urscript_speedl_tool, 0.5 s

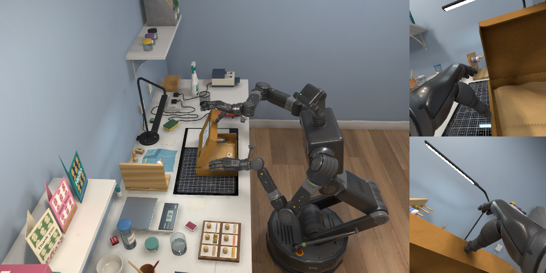R -29 1117 1574, -80 60 5, -60 -80 4, 96, tips 16 -10 124, 21 106 124, 4 106 125, -13 107 122, -28 104 102. L 16 1329 1387, -62 69 38, 78 58 22, 96, tips 15 13 122, 21 -106 124, 4 -106 125, -13 -107 122, -28 -104 102. Base. Camera 1436, -3 63 78, 100 5 0

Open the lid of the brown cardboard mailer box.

speedl(in_tool([0.001, 0.135, 0.114, 0.08, 0.00, 0.00]), a=5) # right
rq_move(0) # right
set_thumb([-0.002, -0.006, -0.003]) # right
set_index([0.000, 0.000, 0.000]) # right
set_middle([0.000, 0.000, 0.000]) # right
set_ring([0.000, 0.000, 0.000]) # right
set_little([0.000, 0.000, 0.000]) # right
speedl(in_tool([0.000, 0.000, 0.001, 0.00, 0.00, 0.00]), a=5) # left
rq_move(0) # left
set_thumb([0.001, -0.002, 0.001]) # left
set_index([0.000, 0.000, 0.000]) # left
set_middle([0.000, 0.000, 0.000]) # left
set_ring([0.000, 0.000, 0.000]) # left
set_little([0.000, 0.000, 0.000]) # left
set_base([0.000, 0.000, 0.000])
